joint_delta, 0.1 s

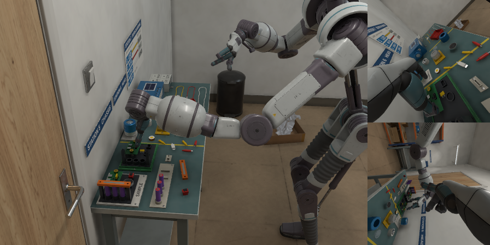R joints 30 47 -21 141 -124 44 129, 549 -74 1103, 80 26 -55, -10 95 29, 0, tips 80 106 106, 25 70 156, 8 55 93. L joints 62 23 -18 65 65 -88 -84, 845 260 893, 22 1 -98, -3 100 0, 61, tips 21 -4 155, 21 -116 156, 9 -54 91. Torso joints 517. Base. Camera 504 1614 1807, 10 -85 -52, -99 -11 -1

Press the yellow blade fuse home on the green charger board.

Rt455446491i499501500m500500500 L500500500500500500500523t500517497i501486498m500500502 B500500500
